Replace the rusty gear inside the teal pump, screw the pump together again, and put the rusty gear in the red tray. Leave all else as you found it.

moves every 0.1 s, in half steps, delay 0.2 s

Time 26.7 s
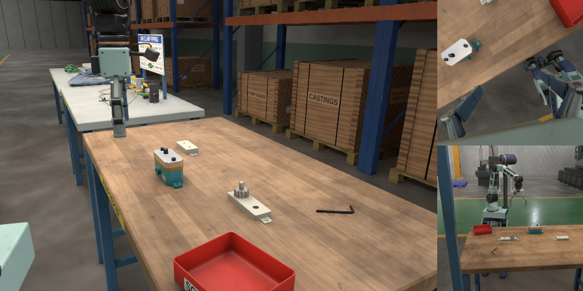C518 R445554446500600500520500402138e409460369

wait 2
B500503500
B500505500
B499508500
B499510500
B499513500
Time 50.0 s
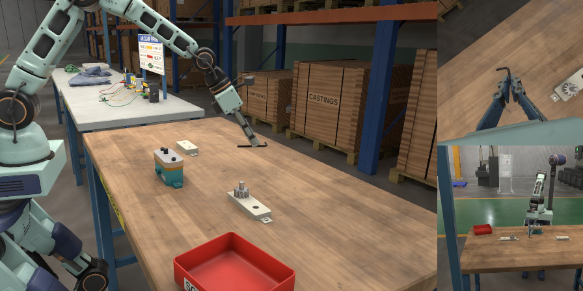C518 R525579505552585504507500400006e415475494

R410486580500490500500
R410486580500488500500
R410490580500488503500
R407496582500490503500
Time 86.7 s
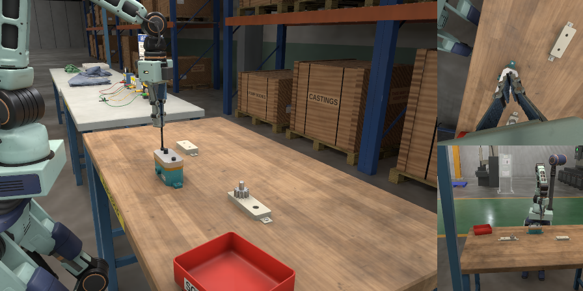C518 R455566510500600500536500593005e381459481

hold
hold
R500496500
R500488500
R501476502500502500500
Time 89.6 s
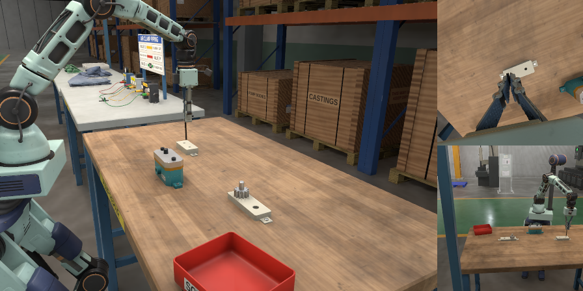C518 R472578572500600500534500406005e415480511

R499502498
R496504498
R495504496499498498500
R493504498
R493504498
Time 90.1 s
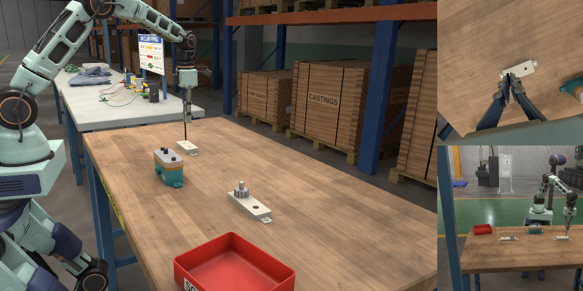C518 R471578572500600500535500406005e415479510

R493506498
R496506498
R499508498
R500510500
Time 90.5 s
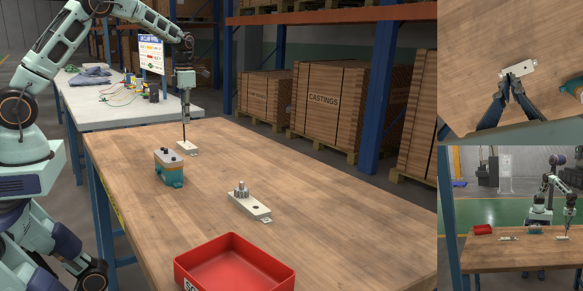C518 R470579571501600500535500406005e414479510

R500510500
R500510500
R500510500
R500510500
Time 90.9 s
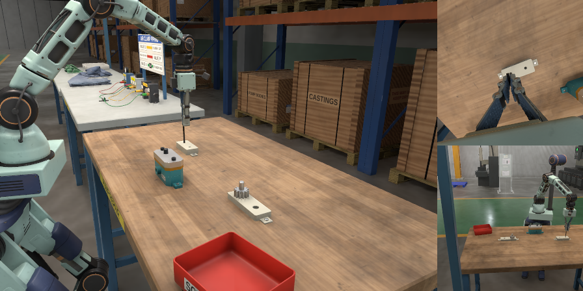C518 R470581571500600500535500406005e414479510

R500510500
R500510500
R500512500
R500510500
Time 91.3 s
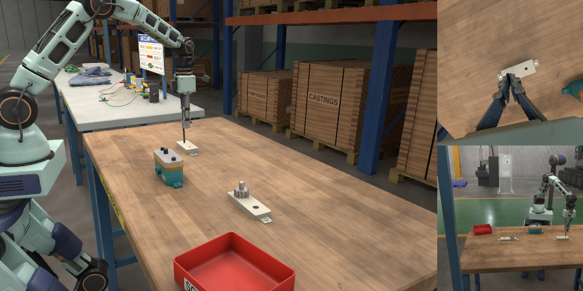C518 R470584571500600500535500406005e415480511

R500510500
R500510500
R500510500
R500500500
